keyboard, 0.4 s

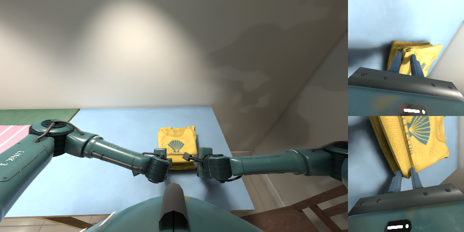R 104 526 291, -16 81 56, 7 -56 83, 25. L -54 525 286, -2 82 57, -4 -57 82, 25. Base. Head 0 41. Camera 743, 0 66 75, 100 0 0

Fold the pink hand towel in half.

R> r7 s5 k2 z4 L> r7 s4 k2 z3
